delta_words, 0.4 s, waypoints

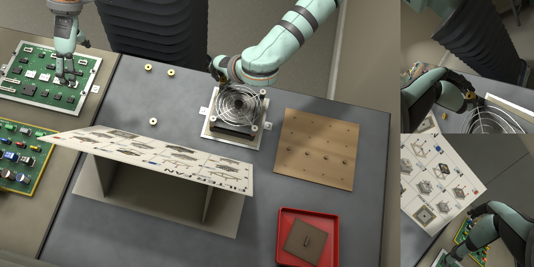R -262 689 459, 0 100 0, -25 0 -97, 81, tips 13 -10 103, 18 89 104, 3 90 105. L 57 836 507, -1 100 0, 74 0 -67, 13, tips 14 -26 104, 21 -51 105, 6 -52 105. Base. Camera 933, 0 92 39, 100 0 0

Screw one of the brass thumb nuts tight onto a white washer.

R left 1 away 1 tipaway 0 L left 1 down 1 cw 53 close 3t500500500i500500500m500500500 B500500500
